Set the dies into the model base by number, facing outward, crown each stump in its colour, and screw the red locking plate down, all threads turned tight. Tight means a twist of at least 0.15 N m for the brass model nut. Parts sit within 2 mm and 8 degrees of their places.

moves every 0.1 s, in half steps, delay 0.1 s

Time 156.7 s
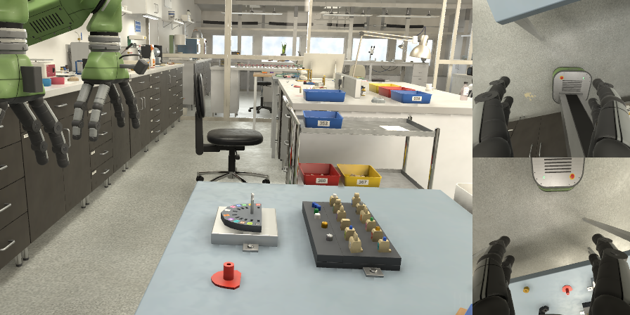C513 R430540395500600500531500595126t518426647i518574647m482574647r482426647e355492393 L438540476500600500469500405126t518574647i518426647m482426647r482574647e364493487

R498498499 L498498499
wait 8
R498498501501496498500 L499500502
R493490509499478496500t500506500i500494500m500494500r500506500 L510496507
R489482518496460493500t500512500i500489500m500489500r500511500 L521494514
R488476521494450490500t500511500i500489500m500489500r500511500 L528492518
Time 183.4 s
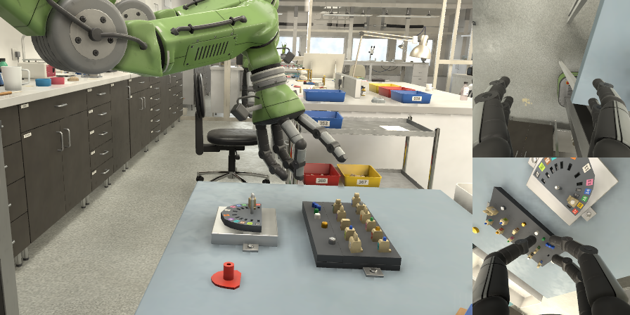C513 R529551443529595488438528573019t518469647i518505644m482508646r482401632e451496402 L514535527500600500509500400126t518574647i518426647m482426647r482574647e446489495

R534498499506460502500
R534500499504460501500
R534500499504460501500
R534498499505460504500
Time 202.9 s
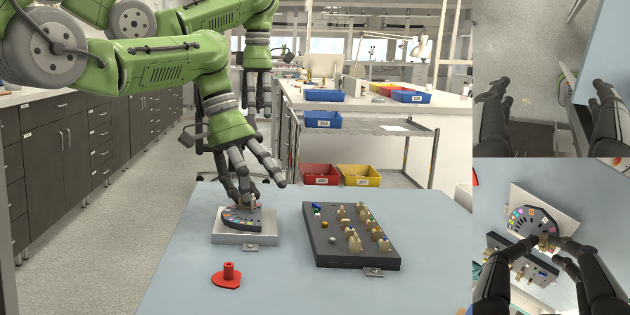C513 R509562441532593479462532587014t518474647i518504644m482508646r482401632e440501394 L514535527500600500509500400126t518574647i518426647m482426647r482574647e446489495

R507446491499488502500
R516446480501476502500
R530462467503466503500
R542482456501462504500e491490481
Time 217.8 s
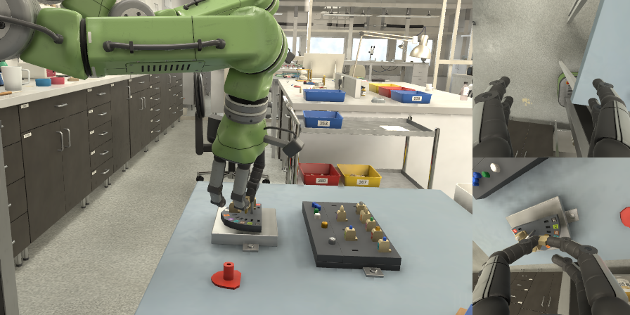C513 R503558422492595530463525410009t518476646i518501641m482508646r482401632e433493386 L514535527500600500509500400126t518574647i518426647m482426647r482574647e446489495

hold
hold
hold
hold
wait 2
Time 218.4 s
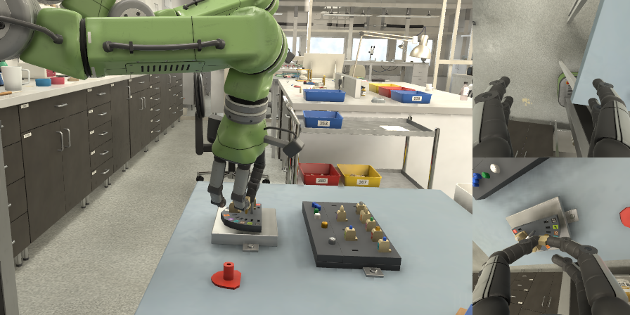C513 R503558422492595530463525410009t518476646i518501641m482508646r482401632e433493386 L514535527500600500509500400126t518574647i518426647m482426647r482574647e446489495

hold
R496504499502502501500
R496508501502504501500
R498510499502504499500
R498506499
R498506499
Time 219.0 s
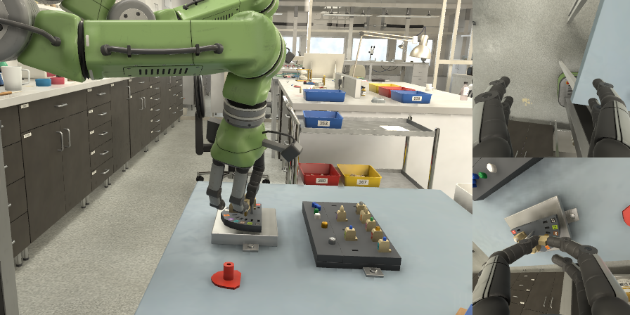C513 R502559422492595531461526411009t518476646i518501641m482508646r482401632e432493386 L514535527500600500509500400126t518574647i518426647m482426647r482574647e446489495

R498506499
R498506499
R497506497502500499500
R497506497504500499500
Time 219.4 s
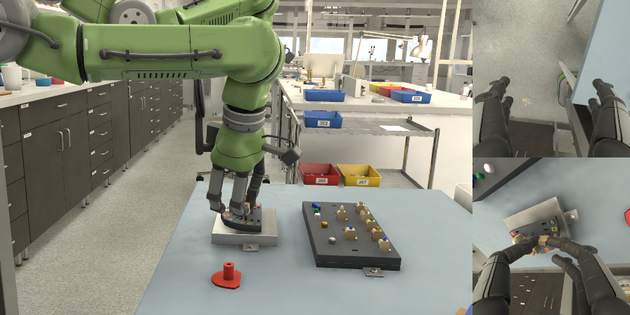C513 R502561422493595531461526412009t518476646i518501641m482508646r482401632e432494386 L514535527500600500509500400126t518574647i518426647m482426647r482574647e446489495

R497506497507500498500
R499506498507500498500
R497504497505500497500
R499502498503500497500
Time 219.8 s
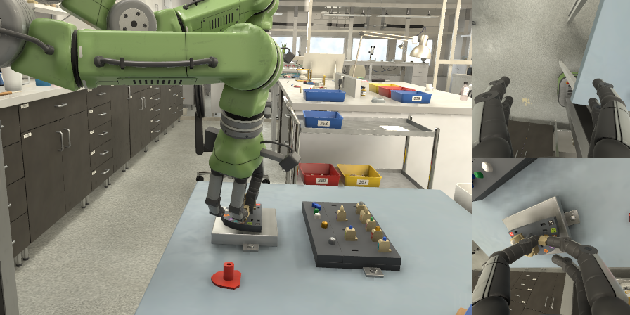C513 R502562422494593535462530413009t518476646i518501641m482508646r482401632e431496385 L514535527500600500509500400126t518574647i518426647m482426647r482574647e446489495

R498500499502500499500e496532499 Le500498500
R498500499
hold
hold
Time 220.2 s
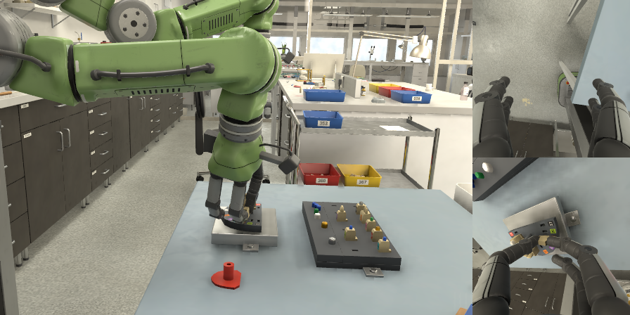C513 R502563422495593537462532413009t518476646i518501641m482508646r482401632e429501385 L514535527500600500509500400126t518574647i518426647m482426647r482574647e446489495

Rt500495500i500505504
Rt500492500i500506504
Rt500490499i500508504
Rt500495500i500505503
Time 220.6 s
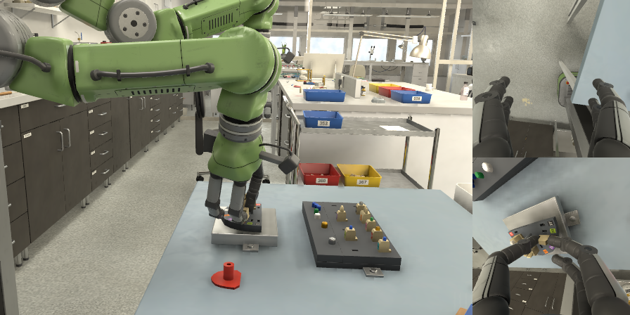C513 R502563422495593537462532413015t518472646i518503643m482508646r482401632e429501385 L514535527500600500509500400126t518574647i518426647m482426647r482574647e446489495

Rt500501500i500501501
Rt500506501i500499500
Rt500507501i500498499
Rt500503500i500497499
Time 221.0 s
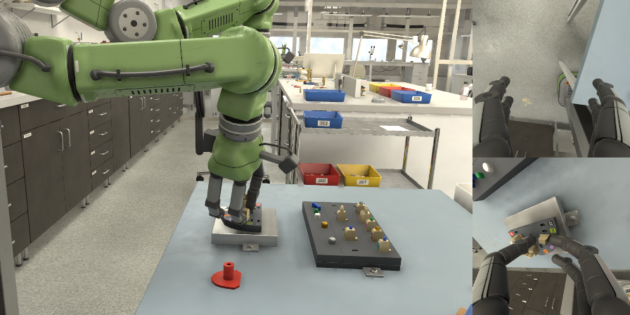C513 R502562421495593537462532413018t518471646i518505644m482508646r482401632e429501385 L514535527500600500509500400126t518574647i518426647m482426647r482574647e446489495

Ri500498499
Rt500498499i500499499
Rt500499500i500501500
Rt500499500
R499496498
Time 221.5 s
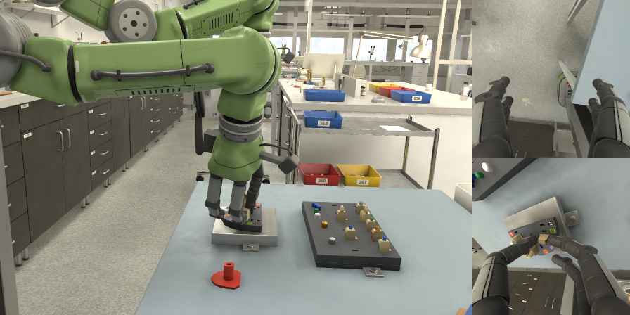C513 R502563422495593537462532413016t518472646i518503643m482508646r482401632e429501385 L514535527500600500509500400126t518574647i518426647m482426647r482574647e446489495

R498480499t500499500i500501501
R500460500500502500500
R506448500499512502500
R511452499499524504500
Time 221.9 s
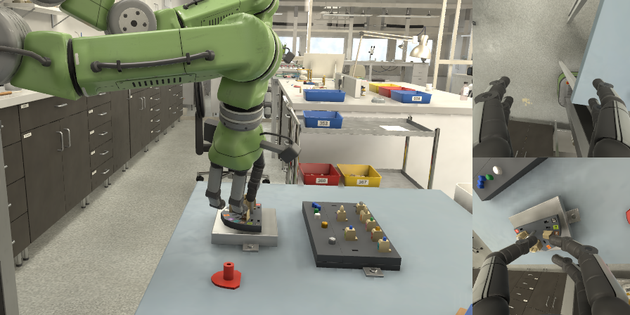C513 R502557422495593537461532414018t518471646i518504644m482508646r482401632e429500385 L514535527500600500509500400126t518574647i518426647m482426647r482574647e446489495

R525464499497532503500
R538478496497536503500
R547488495499538504500
R548496493499540504500
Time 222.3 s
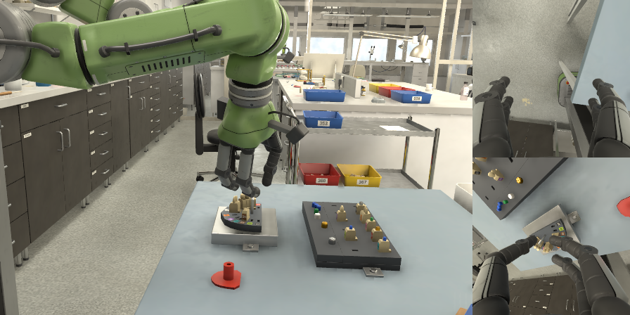C513 R509551421501593536441529425018t518471646i518505644m482508646r482401632e432499386 L514535527500600500509500400126t518574647i518426647m482426647r482574647e446489495

R548500493497538503500
R550500493498538501500
R550500493498538501500
R548500493497538503500
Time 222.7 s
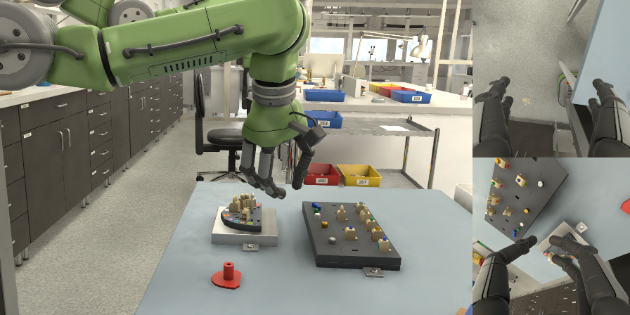C513 R520551420508594533422527443018t518471646i518505644m482508646r482401632e438500387 L514535527500600500509500400126t518574647i518426647m482426647r482574647e446489495

R550498493497538503500
R550500491498538501500
R550500491498540501500
R550500491497540503500
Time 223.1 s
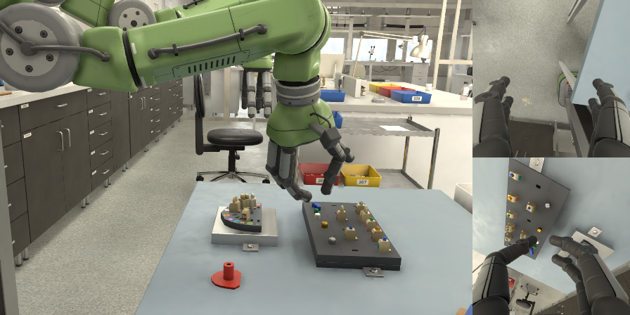C513 R530551418514595528409524466018t518471646i518505644m482508646r482401632e445501388 L514535527500600500509500400126t518574647i518426647m482426647r482574647e446489494

R550504491497538503500
R548510491498538501500
R538522492498538501500
R526532495498536501500
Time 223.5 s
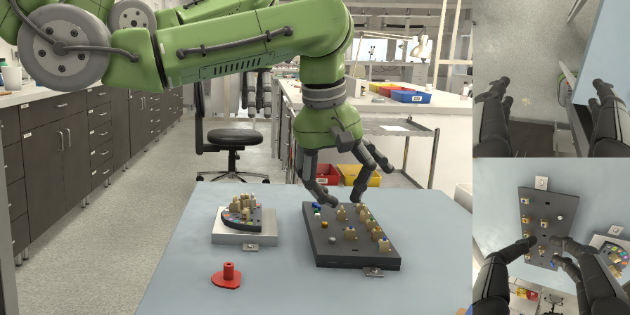C513 R541553416519596522403521492018t518471646i518505644m482508646r482401632e453501389 L514535527500600500509500400126t518574647i518426647m482426647r482574647e446489494

R513544497499524502500
R504546499500512500500
R499540498
R498528499
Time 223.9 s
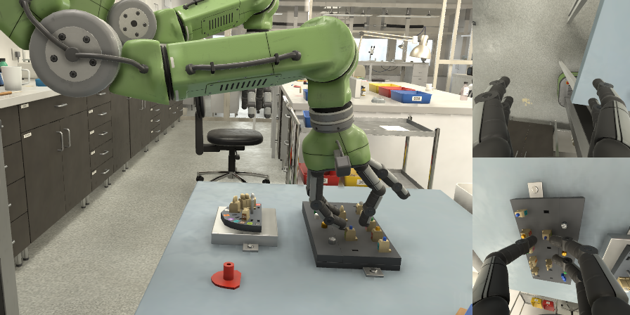C513 R544562416520596518402519507018t518471646i518505644m482508646r482401632e455502390 L514535527500600500509500400126t518574647i518426647m482426647r482574647e446489494

R498514499
hold
hold
hold
hold
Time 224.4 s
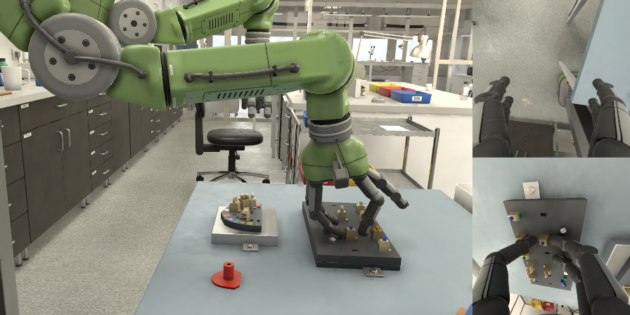C513 R544565416521596518402520507018t518471646i518505644m482508646r482401632e455503390 L514535527500600500509500400126t518574647i518426647m482426647r482574647e446489494

Rt500505500i500495496
hold
hold
Rt500503500i500496497
Rt500505500i500494496
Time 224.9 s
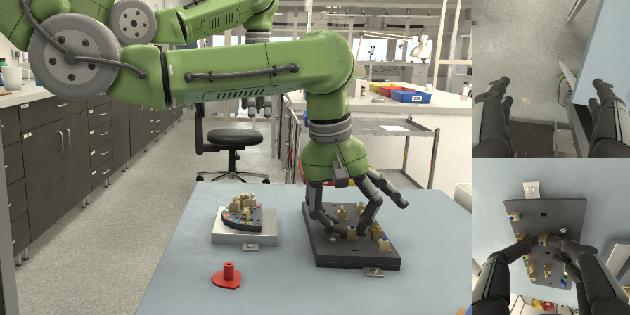C513 R544565416521596518402520507012t518474646i518502642m482508646r482401632e455503390 L514535527500600500509500400126t518574647i518426647m482426647r482574647e446489494

Rt500507500i500492495
Rt500509499i500491495
Rt500510498i500490495
Rt500510497i500489495
hold
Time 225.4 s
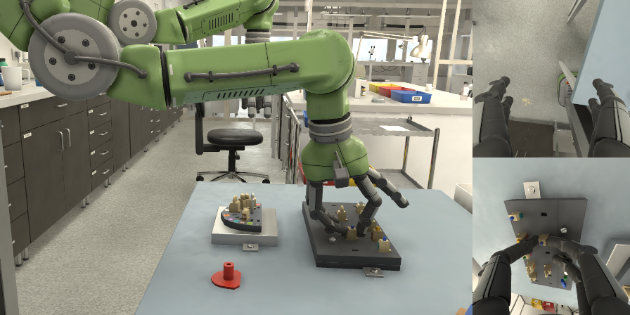C513 R544565416521596518402520507009t518475648i518500641m482508646r482401632e455503390 L514535527500600500509500400126t518574647i518426647m482426647r482574647e446489494

hold
hold
R498482499
R498464499500498500500
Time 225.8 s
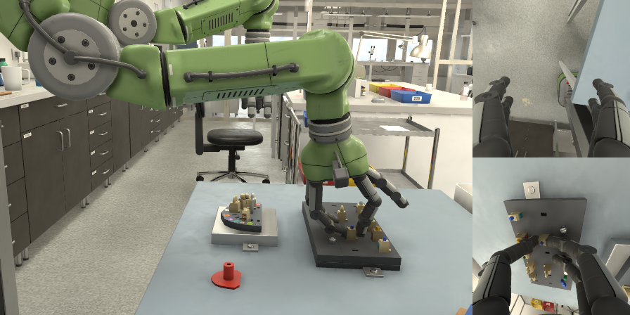C513 R544565416521596518402520507009t518475647i518500641m482508646r482401632e455503390 L514535527500600500509500400126t518574647i518426647m482426647r482574647e446489494

R497450497500490500500
R493448496500478500500t500500499i500498499
R488448497500468500500t500500498i500497498
R480456498502464499500t500501497i500497496
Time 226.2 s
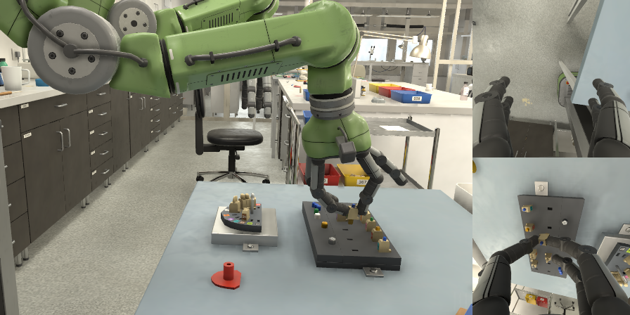C513 R543555416519596520402520497010t518474647i518500641m482508646r482401632e455501390 L514535527500600500509500400126t518574647i518426647m482426647r482574647e446489494

R469468500502462499500t500503497i500496496
R458480503501460498500t500506498i500496496
R451490505500460500500t500508499i500495498
R448498506502460501500
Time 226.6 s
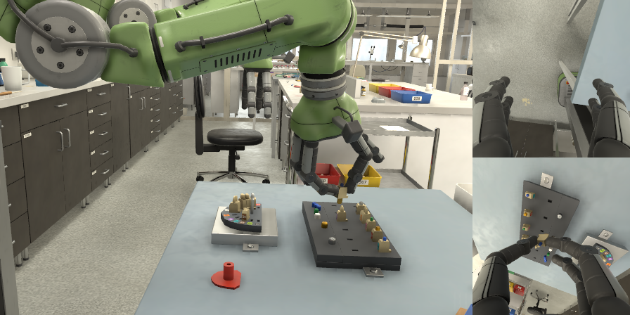C513 R536549416514596525407522470010t518474645i518500639m482508646r482401632e453500389 L514535527500600500509500400126t518574647i518426647m482426647r482574647e446489494

R449500504502460501500
R451500505502460499500
R453500505501460498500
R453500505500460500500
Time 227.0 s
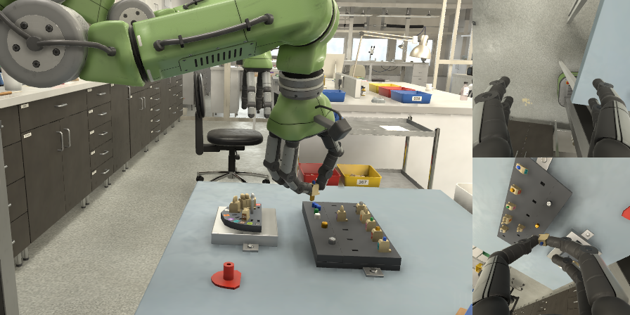C513 R526549418507595530419523446010t518475646i518501640m482508646r482401632e447500388 L514535527500600500509500400126t518574647i518426647m482426647r482574647e446489494

R453500505500460500500
R451500505502460501500
R453500505502460499500
R455498504502460499500
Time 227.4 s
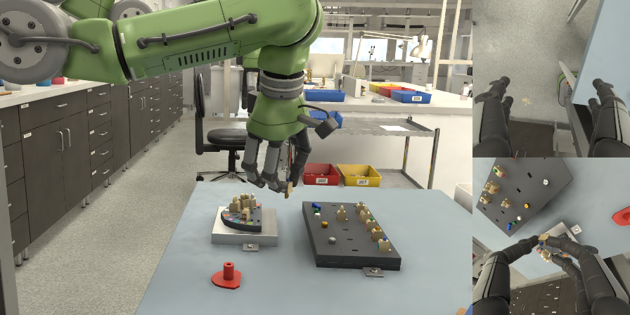C513 R516549419499595531438523425010t518475646i518501640m482508646r482401632e442499387 L514535527500600500509500400126t518574647i518426647m482426647r482574647e446489495

R455502504502462499500
R455506504500462500500
R464518502500460500500
R477528500502462501500
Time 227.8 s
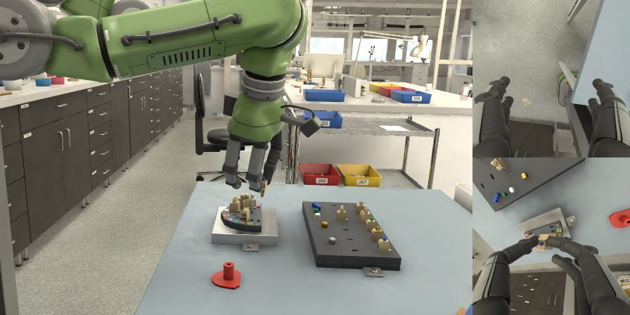C513 R507550420491595530461524411010t518475646i518501640m482508646r482401632e438498387 L514535527500600500509500400126t518574647i518426647m482426647r482574647e446489495

R488530499502472501500
R497524497500484500500
R499514498501492498500
hold
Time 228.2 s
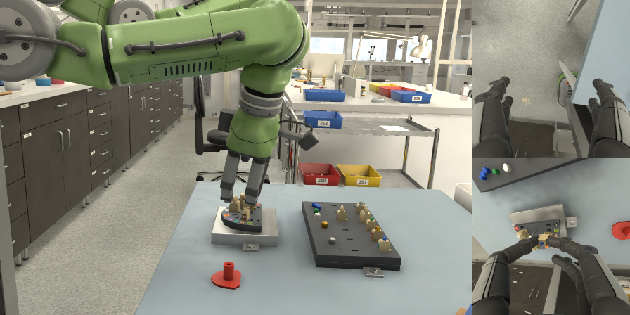C513 R506556420486595529478525406010t518475646i518501640m482508646r482401632e438498387 L514535527500600500509500400126t518574647i518426647m482426647r482574647e446489495

hold
hold
hold
hold
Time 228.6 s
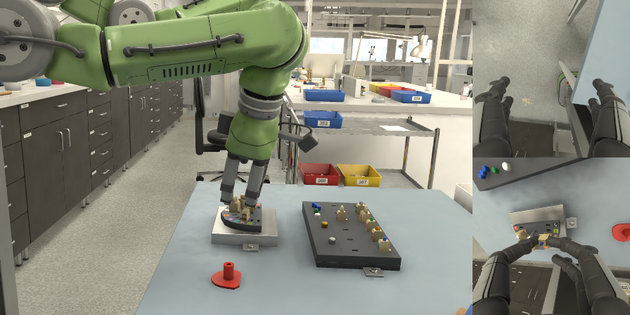C513 R505556420486595529478526406010t518475646i518501640m482508646r482401632e438498387 L514535527500600500509500400126t518574647i518426647m482426647r482574647e446489494

hold
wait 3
R498502499500502500500
R498508501500504500500
R498510501
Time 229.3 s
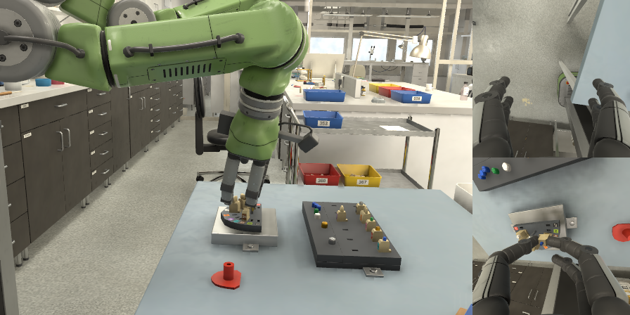C513 R505556420486595529478525406010t518475646i518501640m482508646r482401632e438498387 L514535527500600500509500400126t518574647i518426647m482426647r482574647e446489495

R498510501500502500500
R498510499
R496508501
R496506501
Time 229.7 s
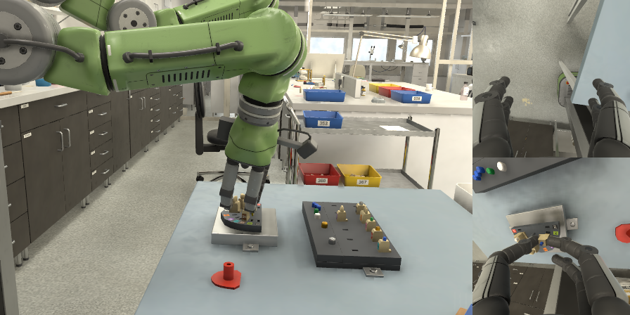C513 R505558420487595529476525406010t518475646i518501640m482508646r482401632e438499387 L514535527500600500509500400126t518574647i518426647m482426647r482574647e446489495

R496504501
R498504499
R498504499
R499506498502500501500
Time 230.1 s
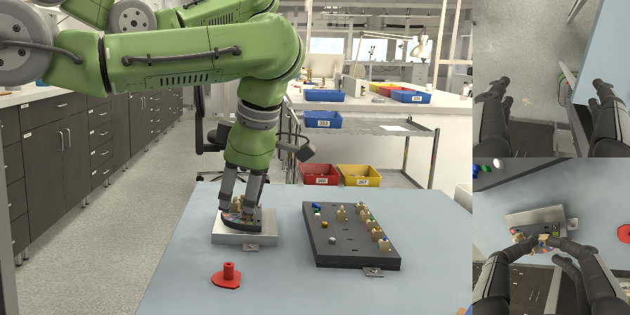C513 R505560420487595529476525406010t518475646i518501640m482508646r482401632e438499387 L514535527500600500509500400126t518574647i518426647m482426647r482574647e446489495

R499508498504500499500
R499508498507500498500
R497506497507500498500
R497504497507500498500
